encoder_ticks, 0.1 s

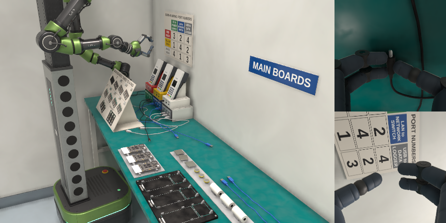R joints 1 -51 142 -2 -30 2, 388 -231 1263, 98 -4 19, -19 1 98, 21, tips 0 -20 129, 12 18 131, -12 19 131. L joints -21 -7 74 -44 -68 -79, 381 180 813, 0 0 -100, 46 89 0, 6, tips 0 12 129, 12 -12 130, -12 -9 131. Torso joints 843. Base. Camera -471 -1793 1557, 48 79 -38, 85 -52 0
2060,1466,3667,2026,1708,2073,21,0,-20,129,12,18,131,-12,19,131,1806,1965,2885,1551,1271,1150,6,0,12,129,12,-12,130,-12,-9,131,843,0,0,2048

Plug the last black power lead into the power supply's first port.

2060,1466,3667,2025,1709,2074,21,0,-20,129,12,18,131,-12,19,131,1804,1984,2841,1546,1291,1171,0,0,9,127,12,-9,129,-12,-6,129,843,0,0,2048
